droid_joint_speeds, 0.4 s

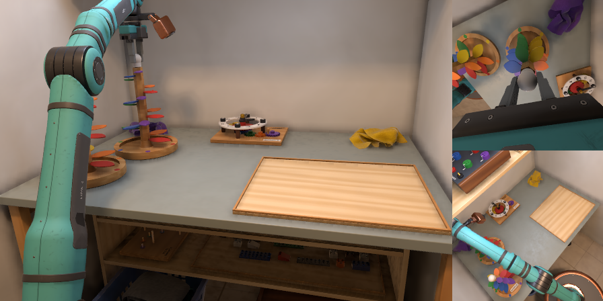R joints -9 26 46 0 108 109, 863 123 361, 0 0 -100, 98 -17 0, 36. Base. Camera -456 -512 456, 93 22 -31, 21 -98 -4

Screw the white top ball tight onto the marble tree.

[0.00, 0.00, 0.00, 0.00, 0.00, 0.03, 0.73, 0.000, 0.000, 0.000]
